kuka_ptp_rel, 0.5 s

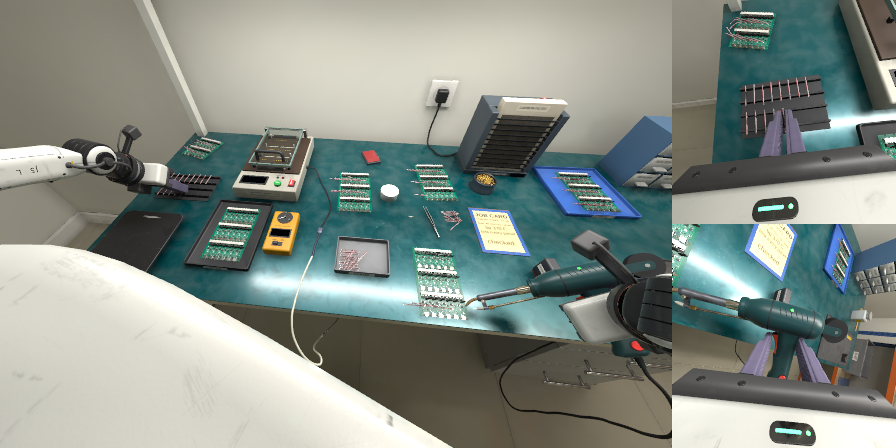R joints 111 48 -127 130 -131 82 -129, 481 -283 119, 57 -32 -76, 43 -67 60, 44. L joints 90 97 -116 82 -92 29 10, 420 703 25, 53 21 -82, 38 -93 0, 7. Torso joints 301. Base. Head 27 50. Camera 139 35 515, 57 29 -76, 45 -89 0

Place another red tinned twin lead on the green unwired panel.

R: GRIP(38.1)
L: PTP_REL {A1 0.05, A2 0.07, A3 0.15, A4 0.07, A5 -0.07, A6 0.19, A7 0.01}
L: GRIP(3.8)
